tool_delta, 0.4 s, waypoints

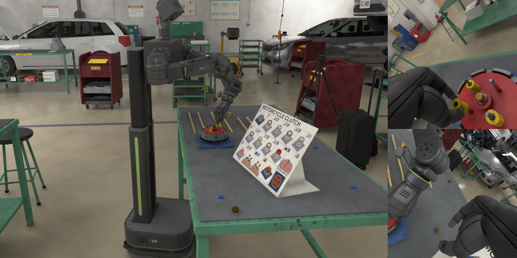R 186 366 1642, 0 100 0, 75 0 66, 15, tips 13 20 104, 13 58 105, 5 36 62, -8 34 55, -18 33 50. L 135 536 1755, 0 100 0, 63 0 78, 6, tips 13 -25 104, 13 -50 106, 5 -38 52, -9 -36 47, -18 -35 43. Base. Camera 1504, 0 31 95, 100 0 0

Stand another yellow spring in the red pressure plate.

R500500500500500500501t500500500i500500500r500500500l500500500 L501500524500500500494t502488497i502512496m500500500r500500500l500500500 B500500500
